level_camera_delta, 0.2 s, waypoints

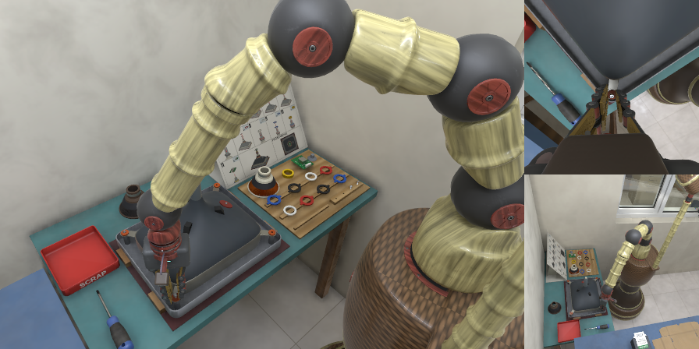R -170 765 485, -1 100 0, 99 0 14, 15. Base. Camera 834, 3 63 77, 100 -5 0

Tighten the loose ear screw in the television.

R499500499500437500500 B500500500
